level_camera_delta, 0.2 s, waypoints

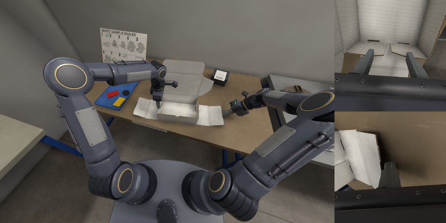R 365 596 402, -56 82 8, 82 57 -12, 0. L -46 525 444, 0 100 0, -13 0 -99, 63. Base. Head 6 54. Camera 613, 0 81 58, 100 0 0

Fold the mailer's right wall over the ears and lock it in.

R489492502501500509514 L499510499499500500502 B500500500
